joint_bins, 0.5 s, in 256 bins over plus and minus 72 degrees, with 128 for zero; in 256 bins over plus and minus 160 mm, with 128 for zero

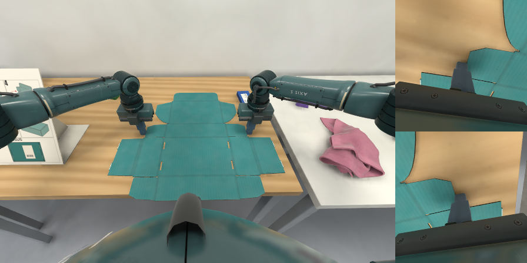R joints 84 36 -100 76 -92 77 -136, 543 -228 12, -1 -2 -100, -5 -100 3, 0. L joints 82 30 -96 70 86 -78 39, 560 188 13, 0 0 -100, -3 -100 0, 0. Torso joints 349. Base. Head -3 47. Camera 108 -4 477, 69 -3 -72, -5 -100 0

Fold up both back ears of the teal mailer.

131 129 130 131 129 130 129 0 130 129 130 130 130 125 127 0 128 128 128 128 128 128
